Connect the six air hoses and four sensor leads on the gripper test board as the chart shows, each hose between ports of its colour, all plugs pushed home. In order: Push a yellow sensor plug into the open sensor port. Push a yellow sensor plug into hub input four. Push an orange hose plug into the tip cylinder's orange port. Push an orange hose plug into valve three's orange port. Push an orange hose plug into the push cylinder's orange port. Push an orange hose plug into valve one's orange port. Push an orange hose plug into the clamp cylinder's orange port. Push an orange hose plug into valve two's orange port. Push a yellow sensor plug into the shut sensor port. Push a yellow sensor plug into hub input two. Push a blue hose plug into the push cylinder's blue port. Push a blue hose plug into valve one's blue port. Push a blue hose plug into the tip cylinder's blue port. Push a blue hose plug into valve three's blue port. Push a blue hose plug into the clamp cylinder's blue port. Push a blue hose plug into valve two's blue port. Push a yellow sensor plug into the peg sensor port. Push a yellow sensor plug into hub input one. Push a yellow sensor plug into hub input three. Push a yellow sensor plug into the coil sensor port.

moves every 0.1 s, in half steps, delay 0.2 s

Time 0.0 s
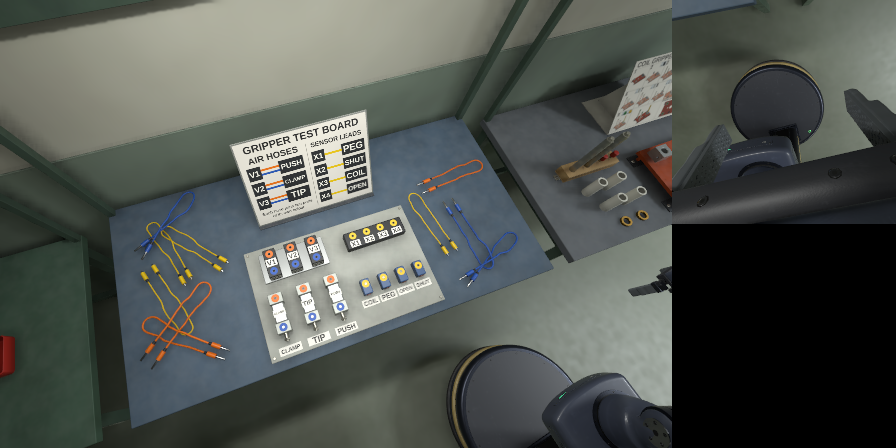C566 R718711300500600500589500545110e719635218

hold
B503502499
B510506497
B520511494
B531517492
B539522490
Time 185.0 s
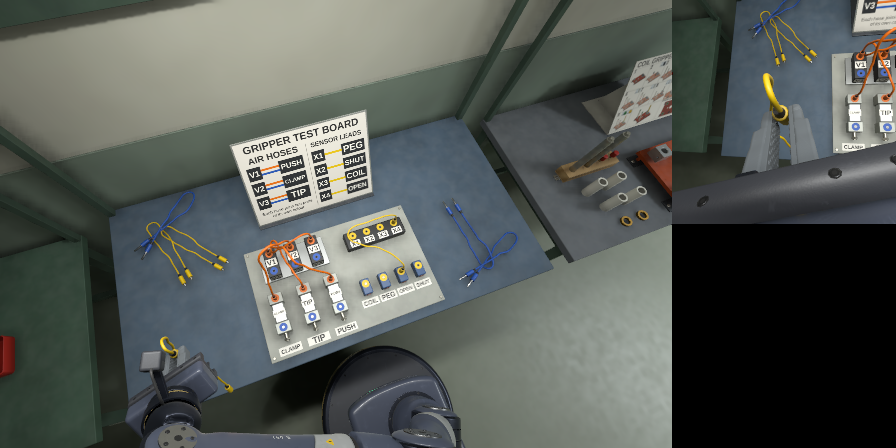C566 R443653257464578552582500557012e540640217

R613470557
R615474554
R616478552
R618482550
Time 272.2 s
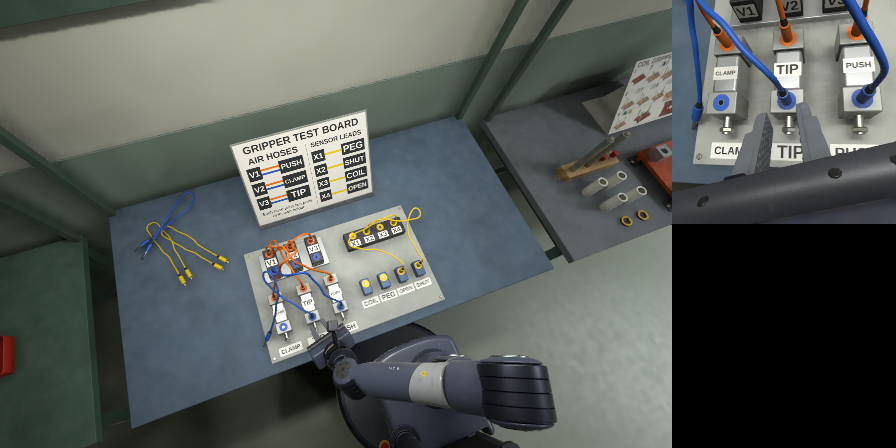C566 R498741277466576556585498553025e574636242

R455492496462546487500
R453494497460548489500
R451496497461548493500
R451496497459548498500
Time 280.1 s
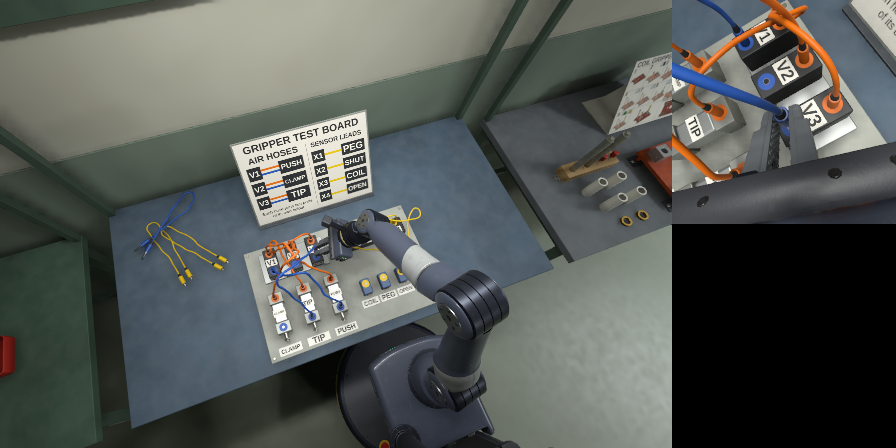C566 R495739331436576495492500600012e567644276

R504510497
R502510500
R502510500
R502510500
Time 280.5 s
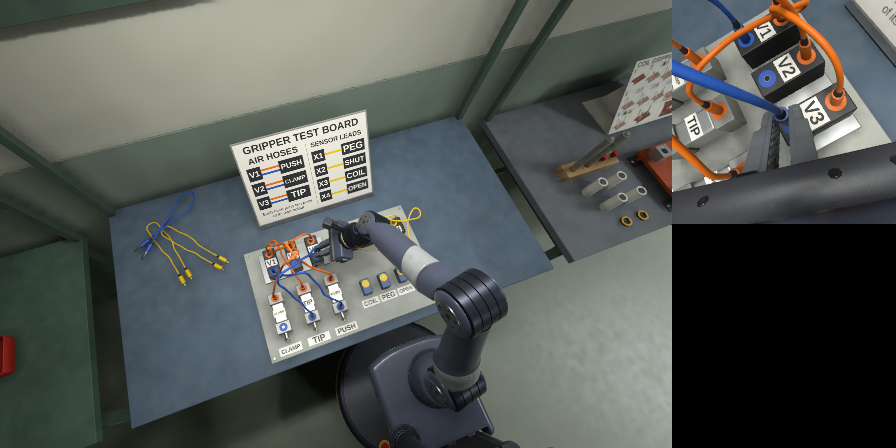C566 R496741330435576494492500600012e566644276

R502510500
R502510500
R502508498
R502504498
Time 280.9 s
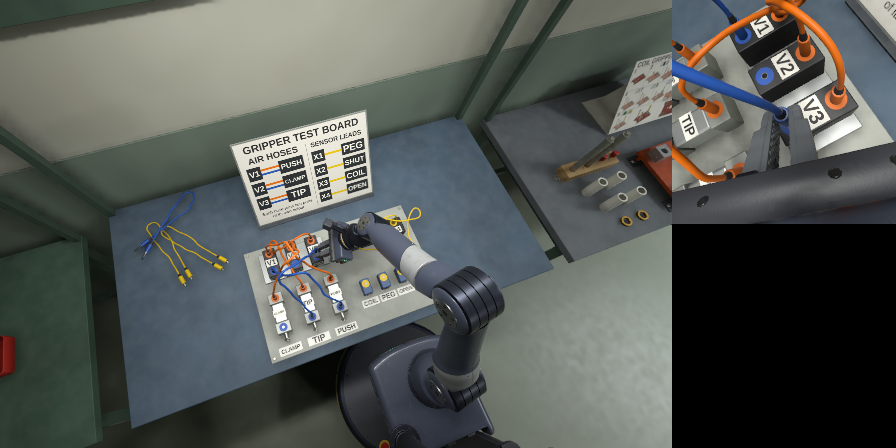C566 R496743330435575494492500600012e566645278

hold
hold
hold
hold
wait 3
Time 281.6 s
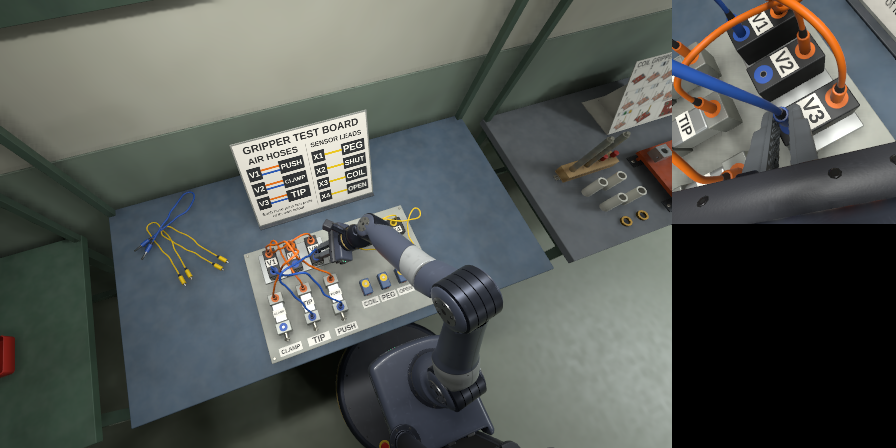C566 R496744330435576495492500600012e565645278

R504506497
R504512497
R504516497
R502520498
R502520498
R501522496
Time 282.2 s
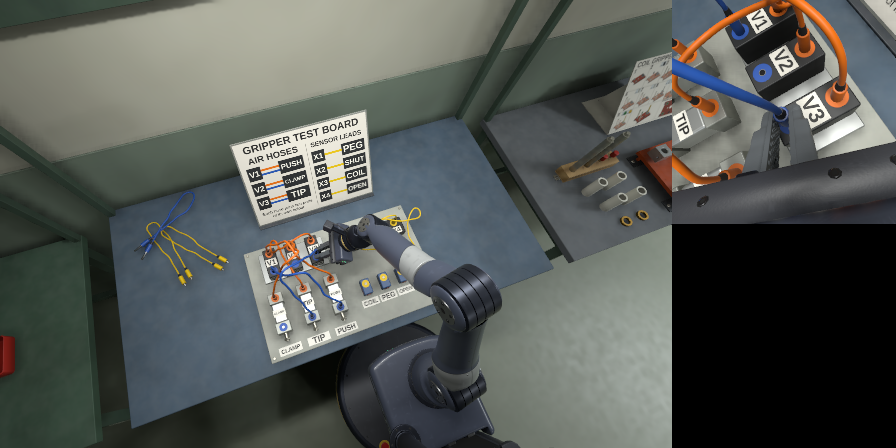C566 R496746330434575495492500600012e565646279

R501526496
R502530498
hold
hold
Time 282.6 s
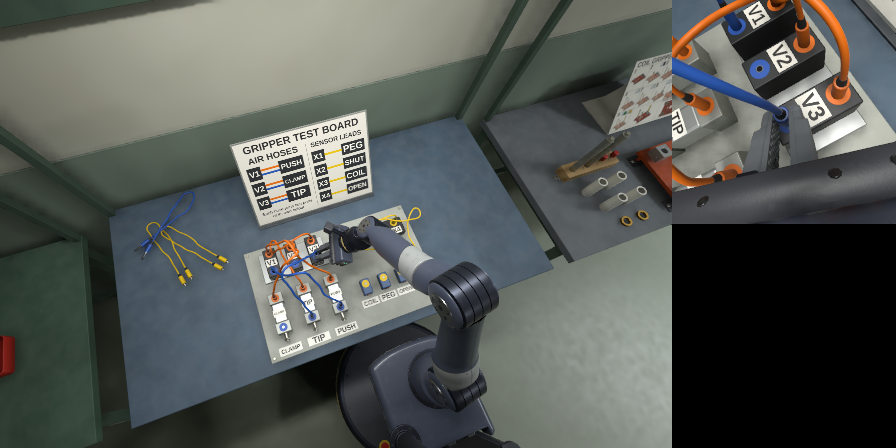C566 R496749330434575495492499600012e564647281

R501506496
R501502496500500498513
R501500496
R502498498500500498500
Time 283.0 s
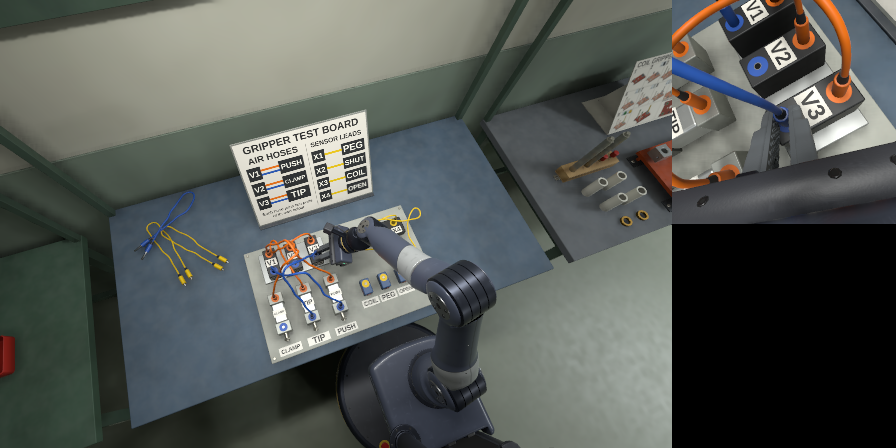C566 R496750330434575495492500600012e564647281

hold
hold
hold
R514484502
R529468502
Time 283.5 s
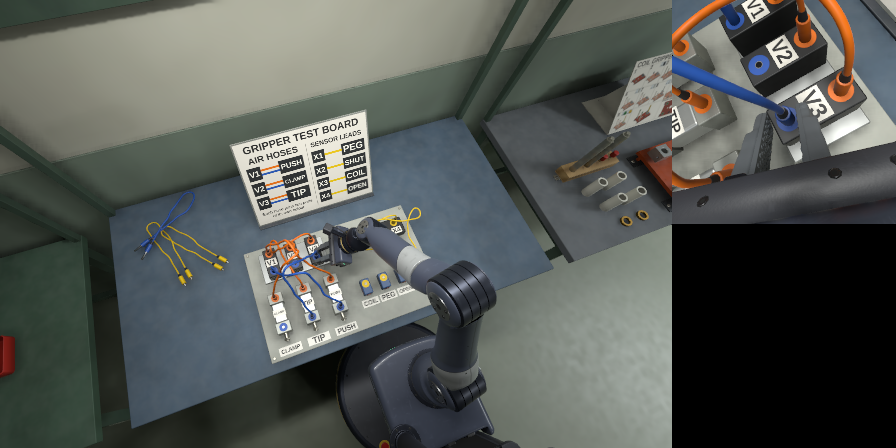C566 R496750330435576495492500600025e564647281

R545450502
R553438503
R561422505
R561410505
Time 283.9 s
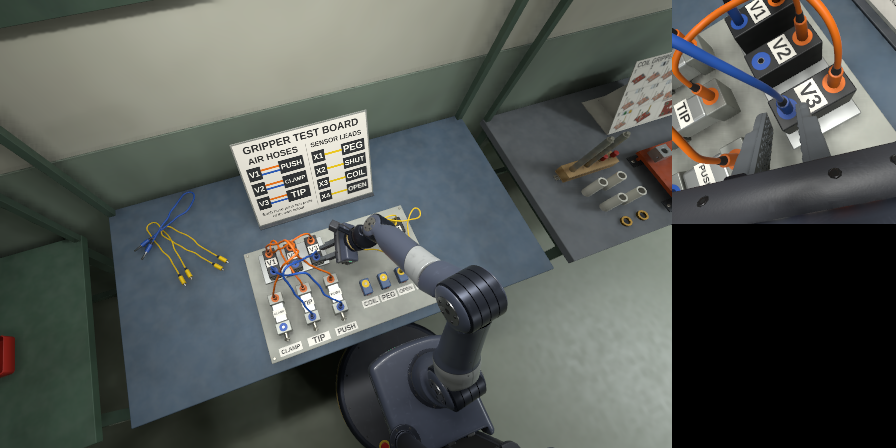C566 R501743330435575495492500600025e568644277

R545398504
R522390501
R500388500
R488386500
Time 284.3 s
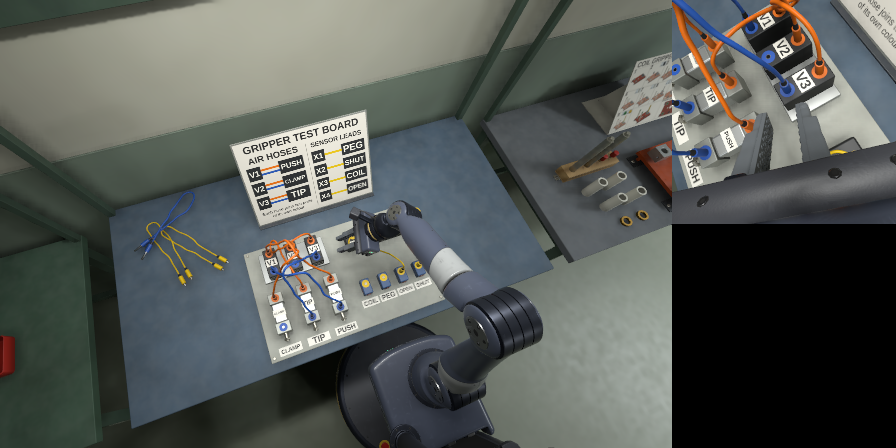C566 R513724331435576495492500600025e577639266

R480390499
R478394499
R480410499
R484428498
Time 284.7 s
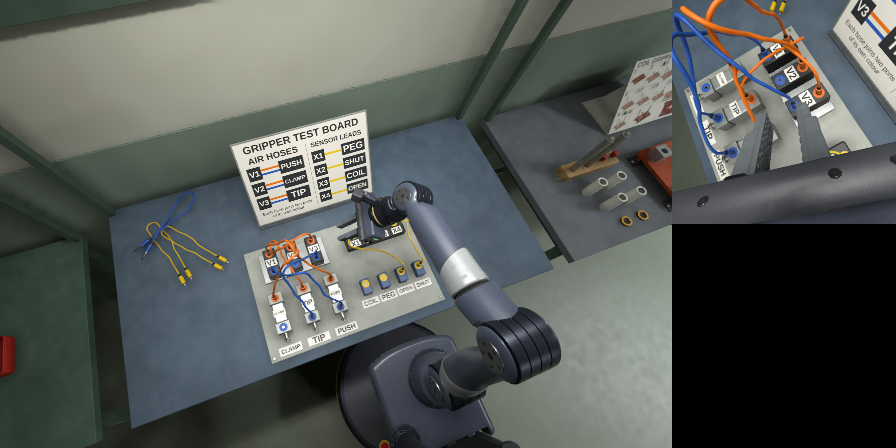C566 R511700331435576495492500600025e579637258

R488450500
R494466499
R498484500
hold
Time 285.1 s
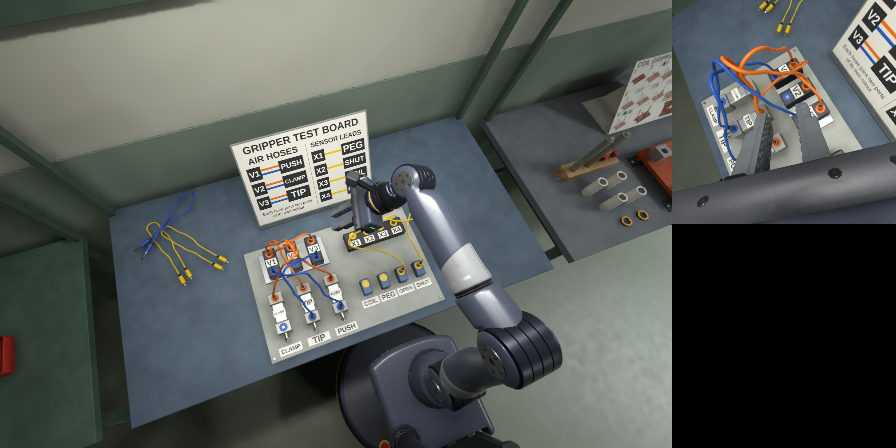C566 R508684331435576495492500600025e579637257

hold
hold
hold
hold
hold
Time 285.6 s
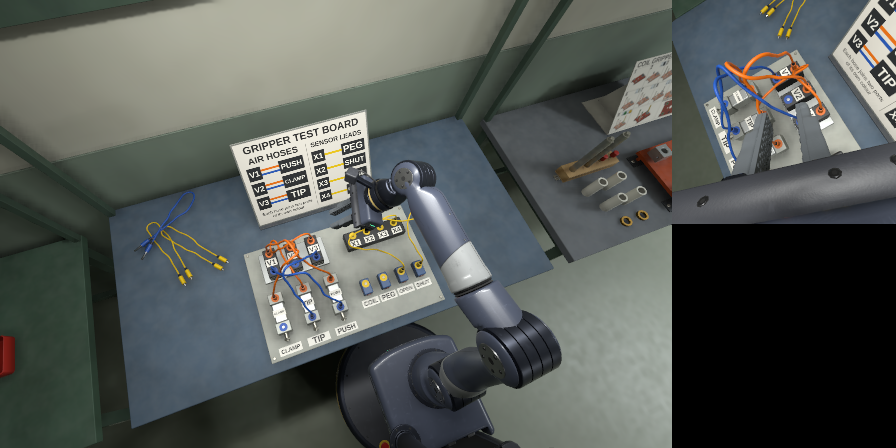C566 R507682331435576495492500600025e579637257

hold
B500502500
B500508500
R500500500 B500517500
B500527500
B500536500
B500543500
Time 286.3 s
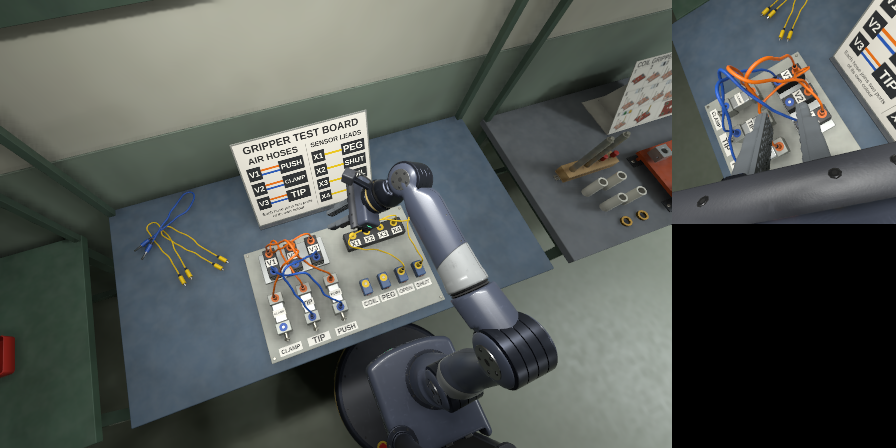C566 R504682330435576495492500600025e576637256

B500550500
B500555500
B500560500
B500565500
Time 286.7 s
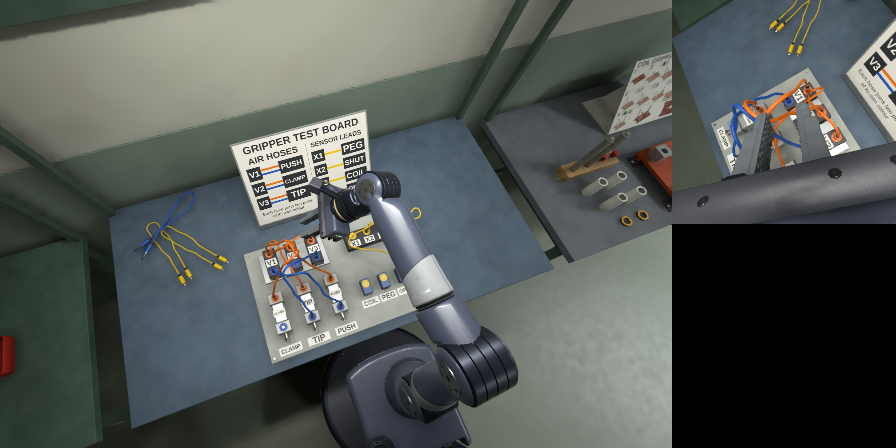C566 R487682324435576495492500600025e558637250

B500567501
B500569501
B500568500
B500567500
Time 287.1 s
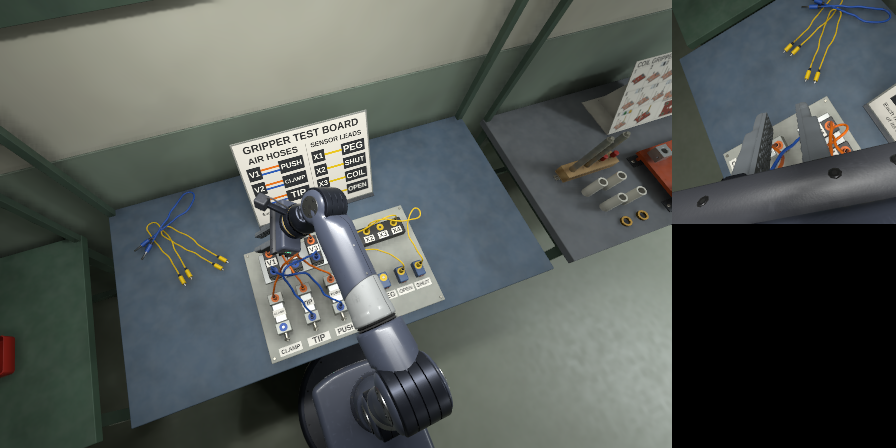C566 R460682314435576495492500600025e532637241

B500565500
B500562500
B500557500
B500550500
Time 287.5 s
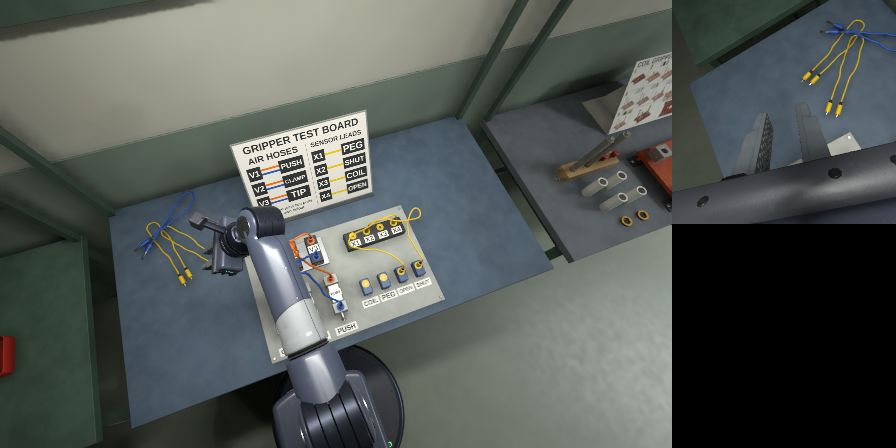C566 R432682305435576495492500600025e504637231

B500544500
B500535500
B500527500
B500519500
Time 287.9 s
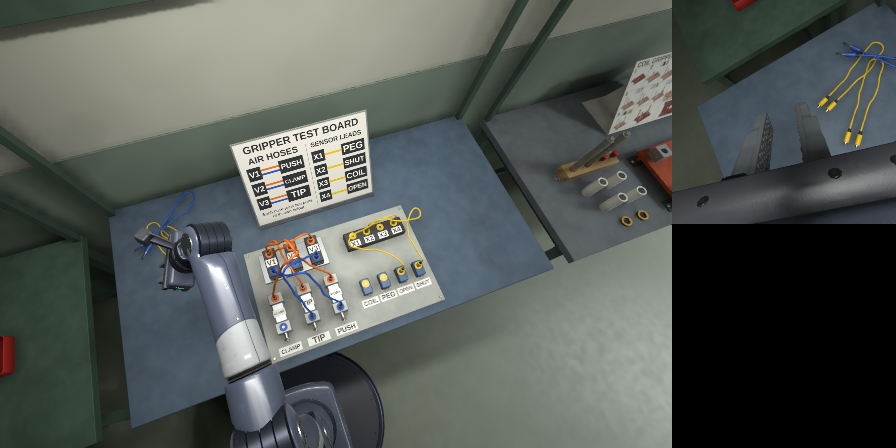C566 R411682297435576495492500600025e483637223

B500510500
hold
hold
hold
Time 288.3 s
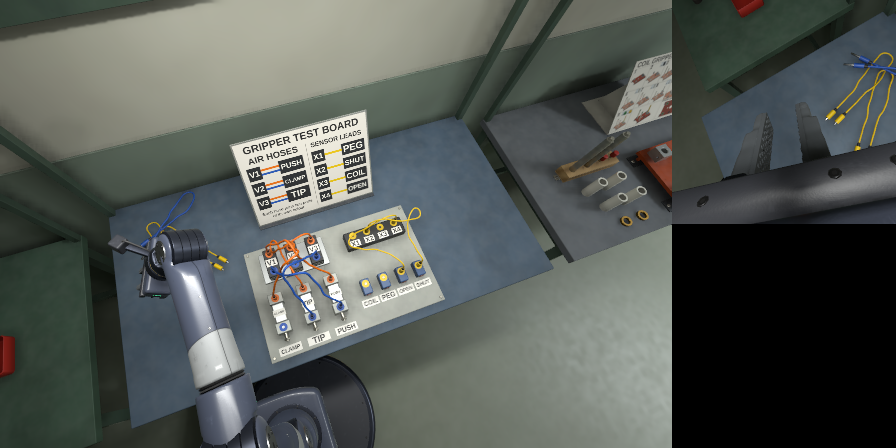C566 R402682294435576495492500600025e474637221

hold
hold
R498498500
R480496505500502500500
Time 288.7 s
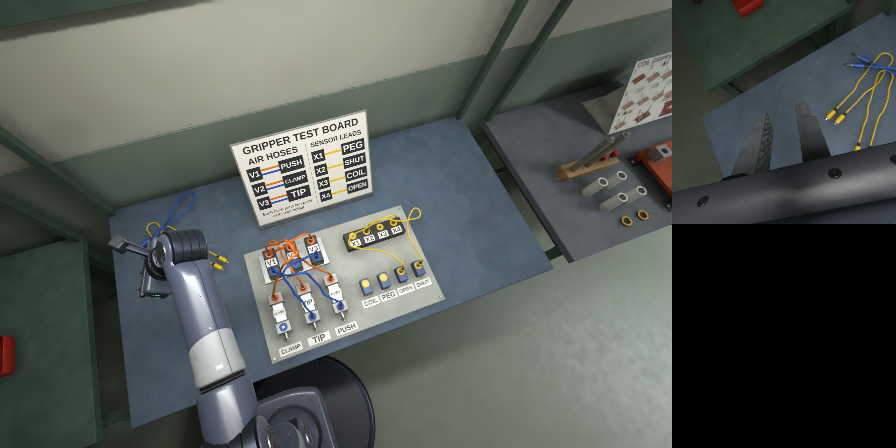C566 R403682294435576495492500600025e474637221

R459492512500506500500
R435492523500514500500
R418496536500526502500
R409510555501542504500
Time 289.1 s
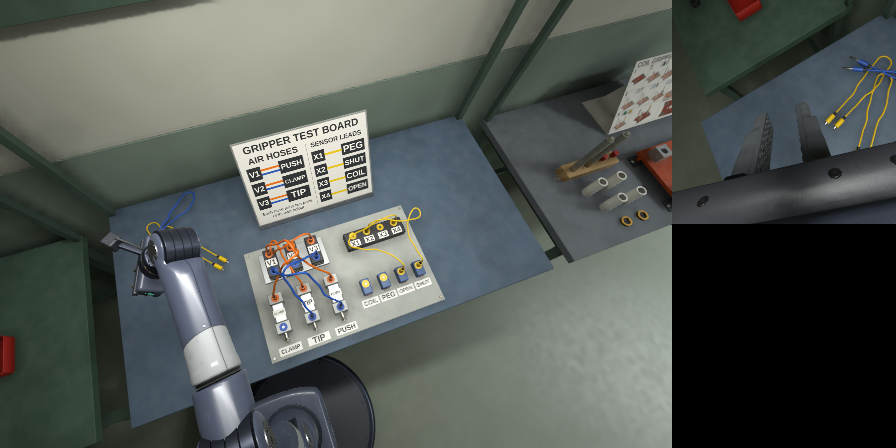C566 R398681295435576496494500600025e473637223

R409524571501556504500
R420536576503560504500
R430540575503560504500
R439540571503556504500
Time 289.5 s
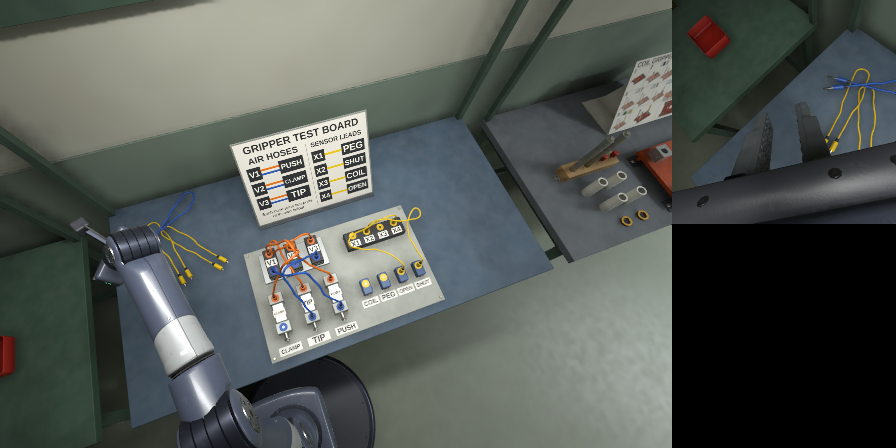C566 R379683307436575515523501597025e464640229

R447540568502550502500
R451538566502548502500
R452538563505548503500
R452540563505550503500
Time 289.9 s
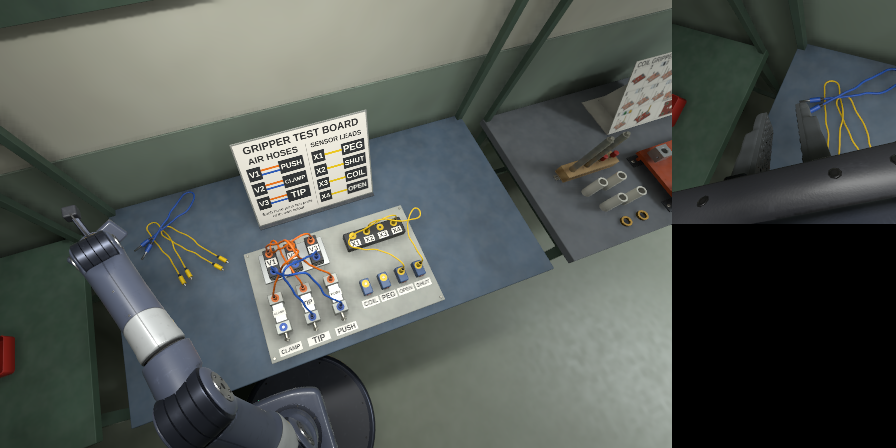C566 R364692323447574541561500580025e452646237

R452544563502552502500
R452560561504554501500
R457578556504560501500
R476596532504562499500
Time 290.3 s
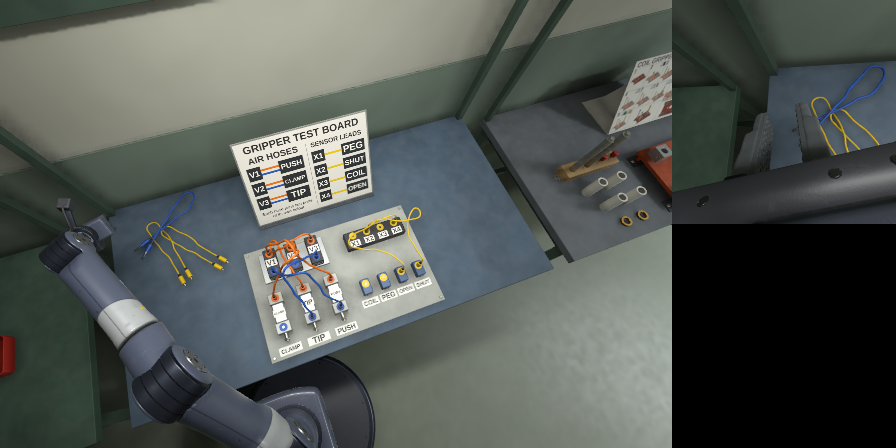C566 R353701337464573558585500552025e436658246

R497608507504562499500
R516610482506564501500
R529606464506560499500
R532606453504550499500
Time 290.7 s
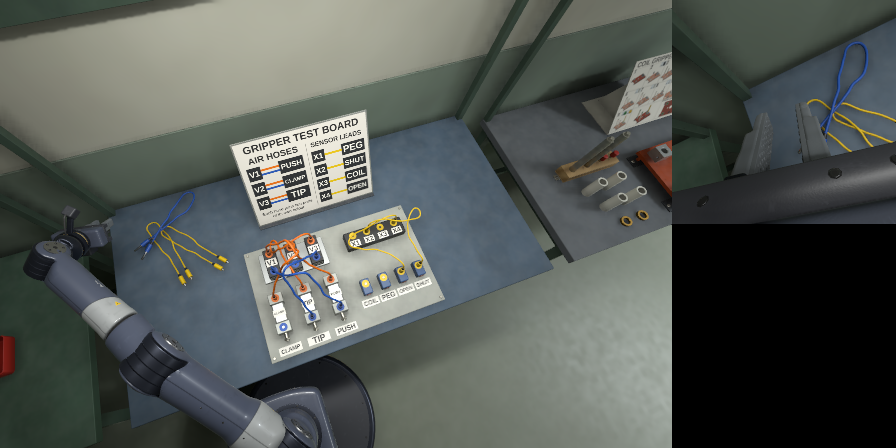C566 R347722344494571570600500508025e418682253

R530608453502538500500
R521596461500522500500
R506574469500508500500
R499552478
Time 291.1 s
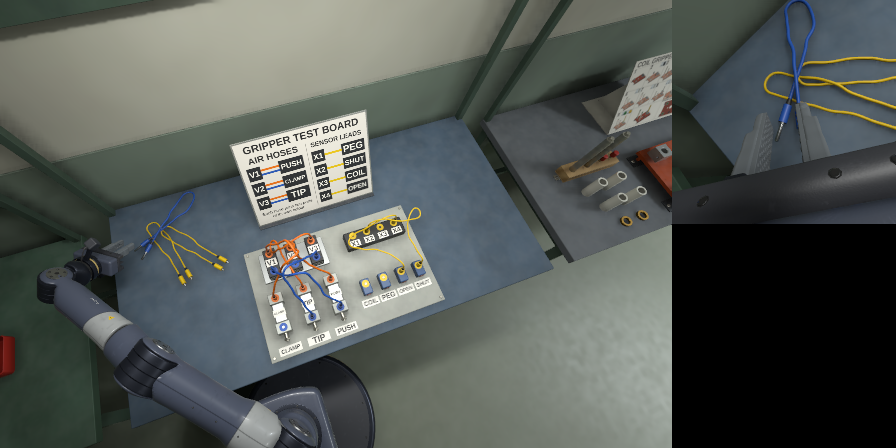C566 R352746336521569569596500471025e410692251

R498534486
R499514494
hold
R502498498
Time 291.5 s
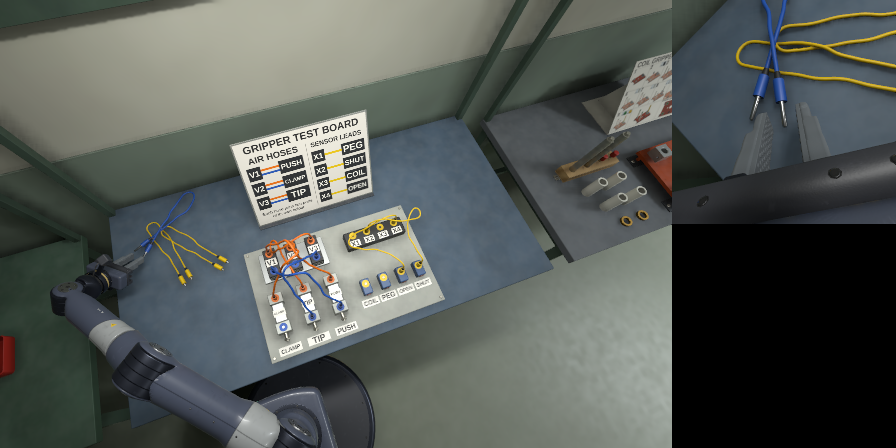C566 R352759331524569568595500467025e408695249

hold
R502498500
R505500507502502500500
R510504517504504499500
R514506524508508497500
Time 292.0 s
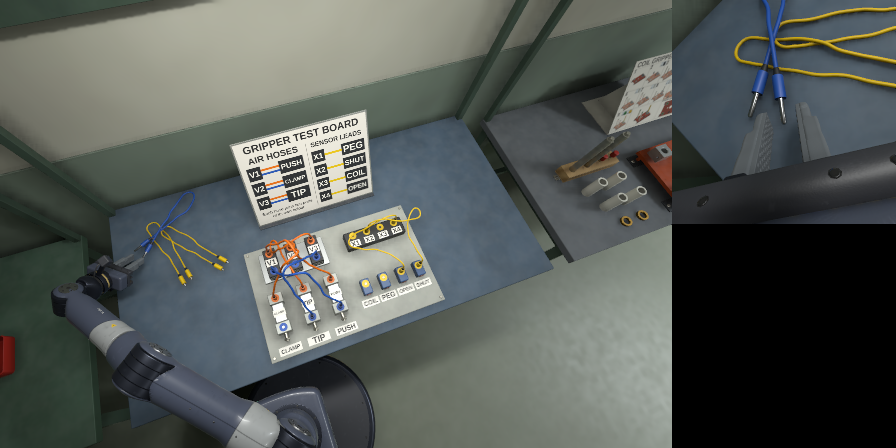C566 R352759331523569568595500468025e408695249

R516506528510510497500
R516510530510508497500
R514510530508506497500
R511512523
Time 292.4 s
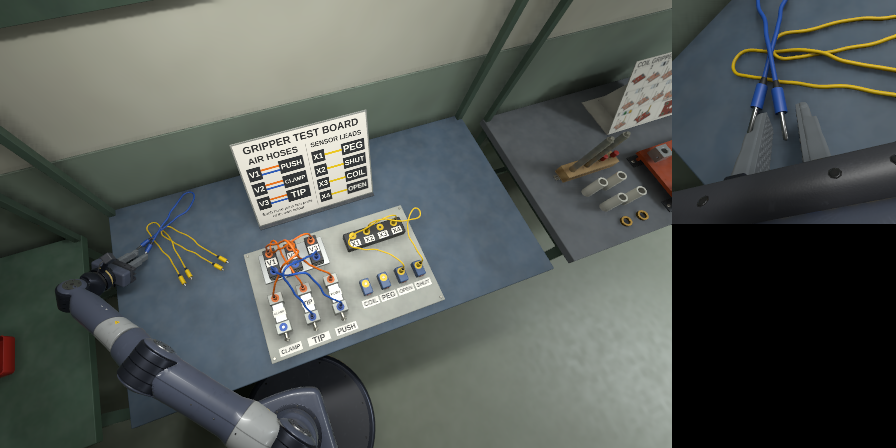C566 R354761336528565570593500463025e407701252

R508514515
R505512505502500500500
R502510500
hold
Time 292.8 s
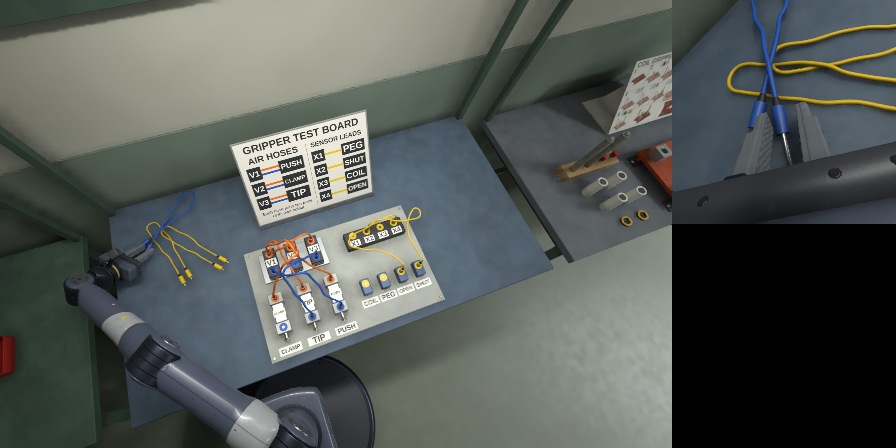C566 R356764341531563571592500460025e407708254

R502500500
R502498500500500500475
hold
hold
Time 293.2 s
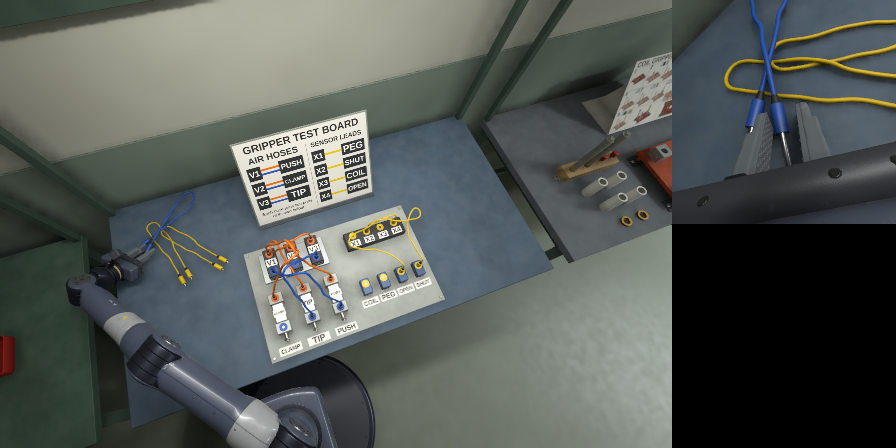C566 R356766341532562572592500460025e406709254

hold
hold
hold
hold
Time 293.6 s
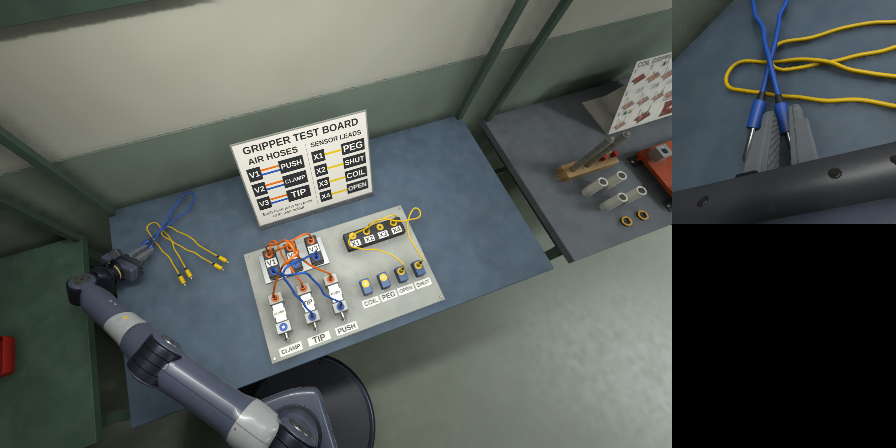C566 R356766342532562572592500460012e406709254

hold
R502496498
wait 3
R509478491
R513458480
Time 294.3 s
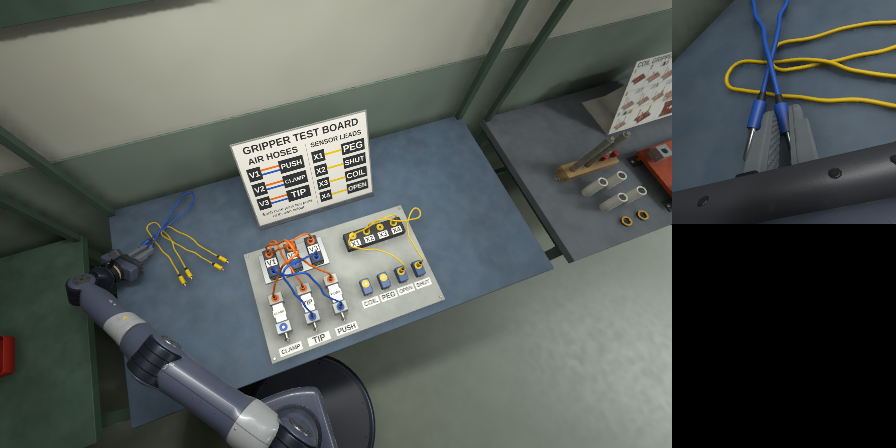C566 R356765341532562572592500460012e406709254

R522444467498504502500
R532446455496514503500
R541462448494532503500
R543488447491550505500
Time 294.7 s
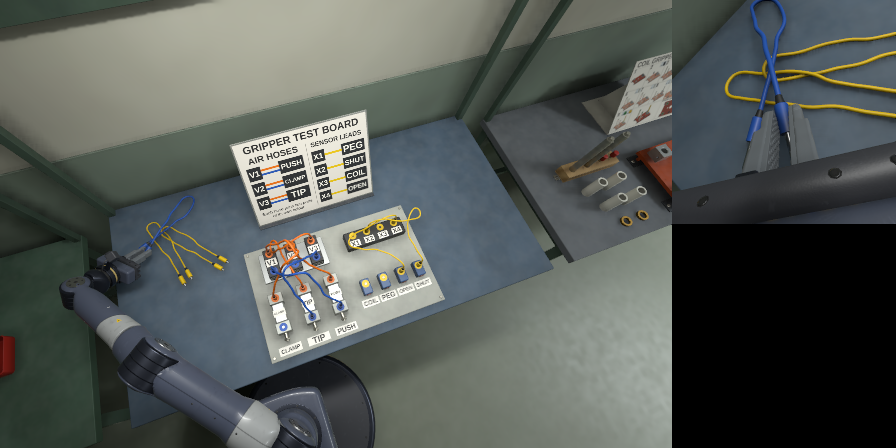C566 R360757336533563571591500458012e408698252

R541506450489560508500
R540518452491558507500
R529538466495538505500
R518552481496520503500
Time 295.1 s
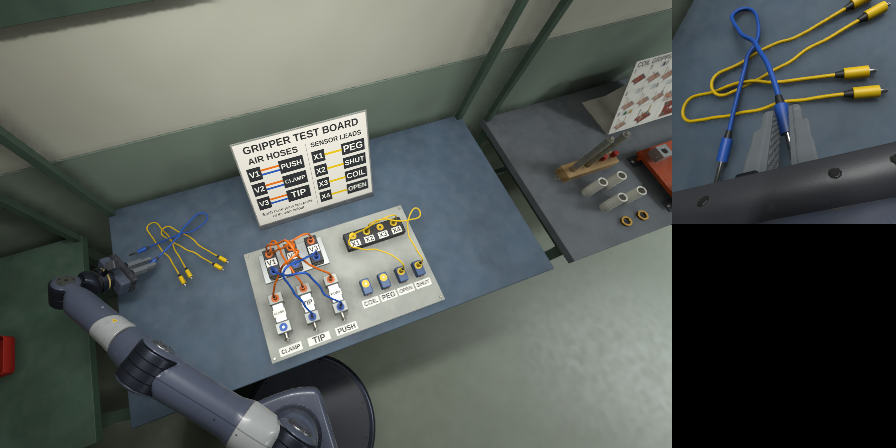C566 R368755325552569551570501428012e408697251

R505546495
R497530505500504500500
R499516504
hold
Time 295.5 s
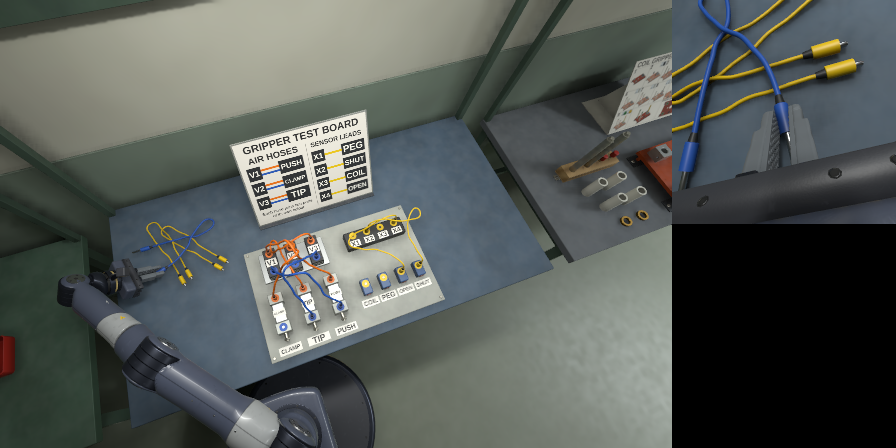C566 R370765322557571542559500419012e407705253

R502498500
hold
hold
hold
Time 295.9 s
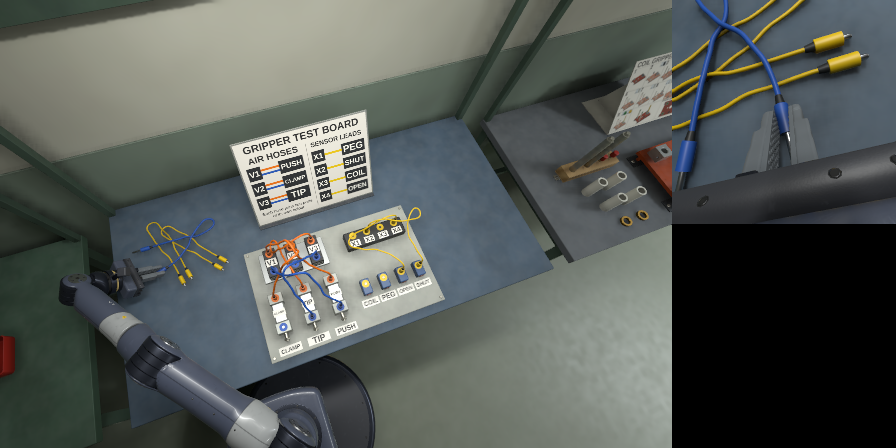C566 R370766323557571541558500419012e406709254

R502498500500500500513
hold
hold
R504498497
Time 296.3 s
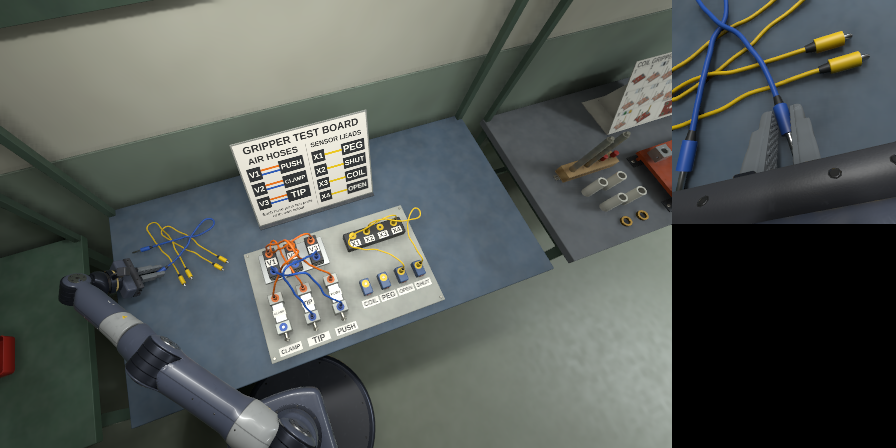C566 R370766323557571541558500419019e406709254

hold
R502490498
R502482500
R502470500
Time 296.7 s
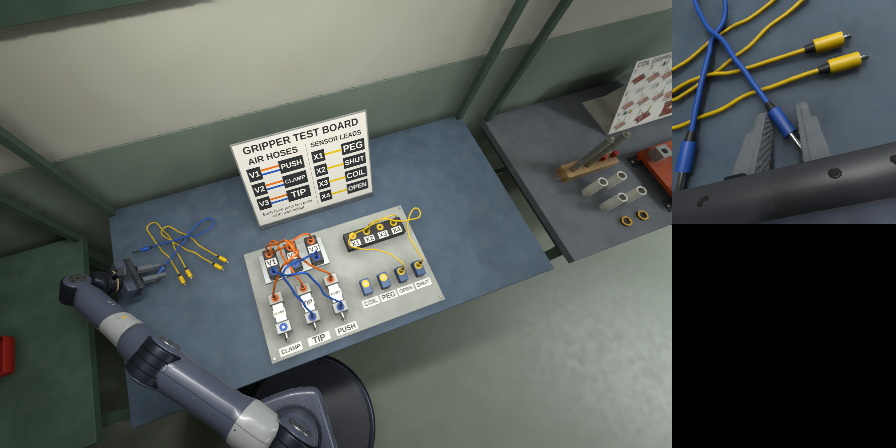C566 R370766323558571541558500419025e406709254

R502462500
R502460500
R502466500
R502478498
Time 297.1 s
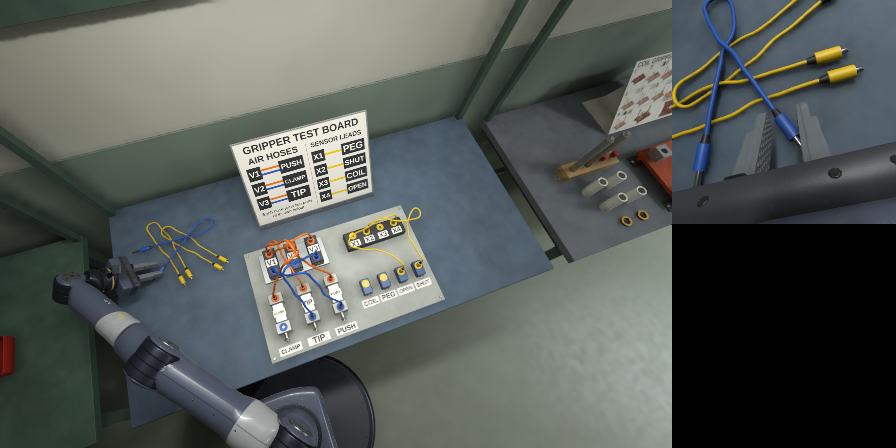C566 R370760323557571541558500419025e406706253

hold
hold
R504498499
hold
hold
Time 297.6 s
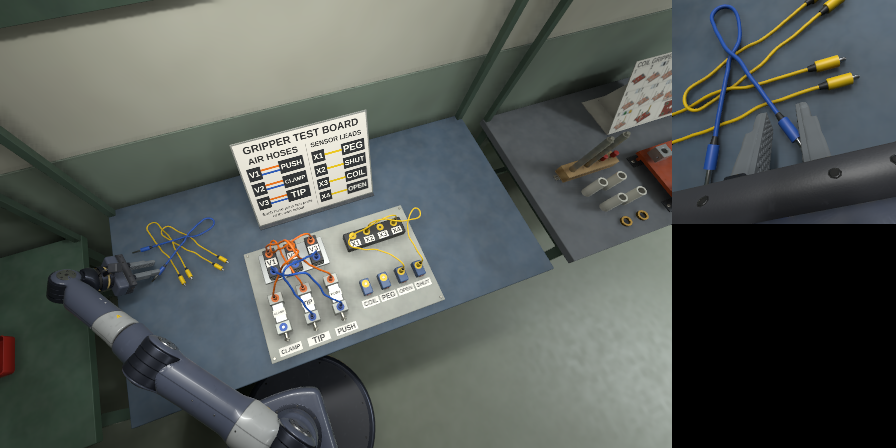C566 R370756323557571541558500419025e407705253

R493480491
R487462482
R498462474
R516470473
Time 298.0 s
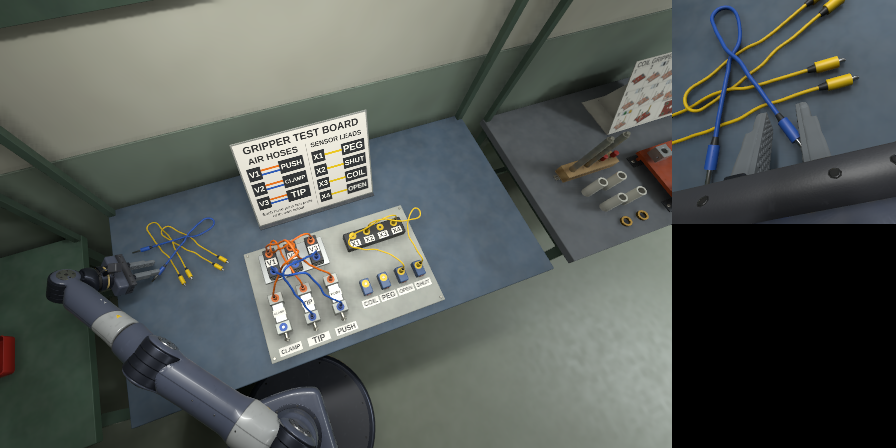C566 R369755322557571541558500419025e407705253

R543482476498500502500
R566494479497500505500
R590498479492502513500
R604502475487504520500
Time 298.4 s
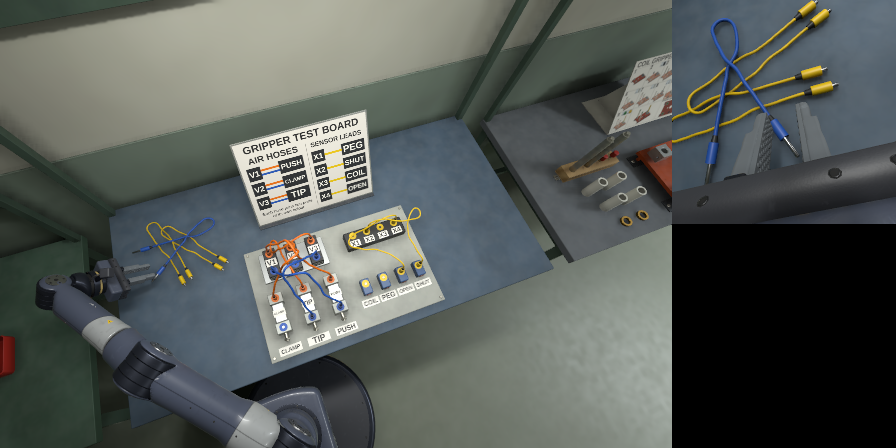C566 R372749317557571541559500419025e409692249

R613504472480508529500
R617506469473508536500
R621504469472510542500
R621504469474510542500
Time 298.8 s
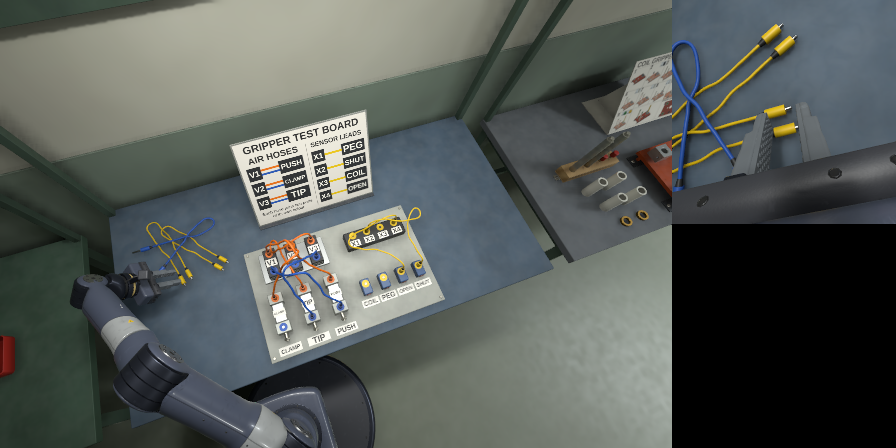C566 R393750312547582533557501418025e427667247

R619504471474508542500
R612500476474508542500
R574492498474510542500
R522486525476510544500
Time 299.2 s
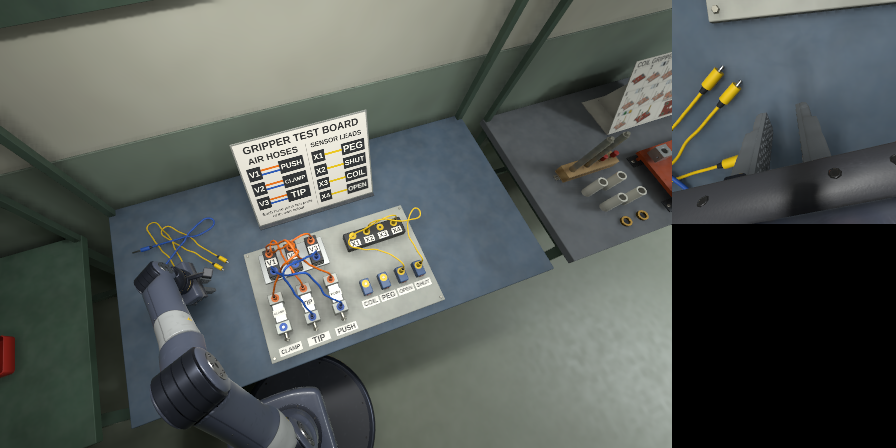C566 R419751306519597512551501414025e452649243

R454484545478508544500
R402482552478508544500
R377480556478508544500
R374480554478508546500
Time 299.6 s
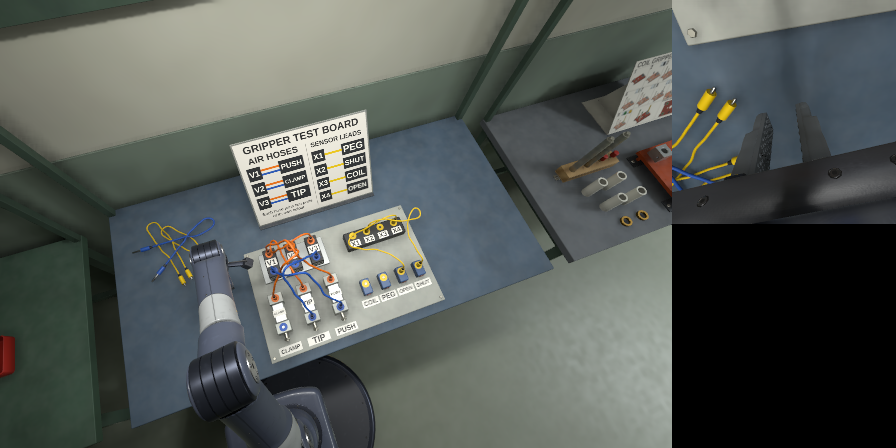C566 R425749310487599494545501411025e462648248

R376482554480508547500
R377484556480510547500
R377496558482510545500
R381512559484508541500
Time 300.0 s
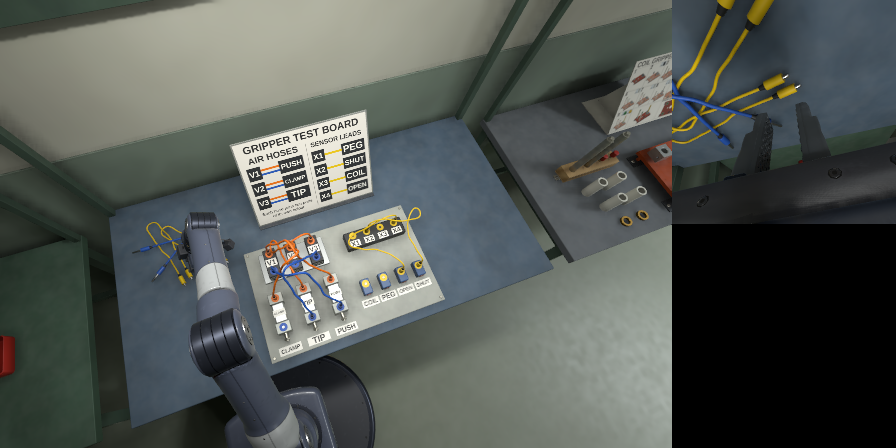C566 R398744322454587481540500408025e456661263

R391534558488506532500
R404550552493504521500
R431548538
R453542527
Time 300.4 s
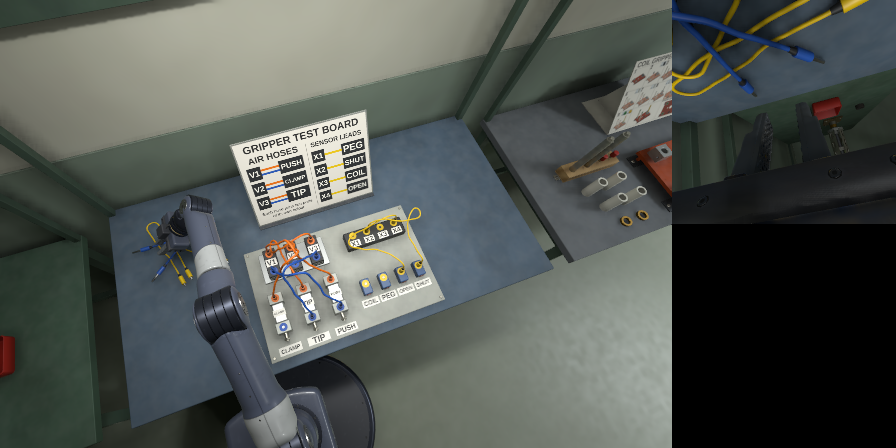C566 R372747336431568474535500406025e447683278

R472528516
R483518506
R492506503
hold
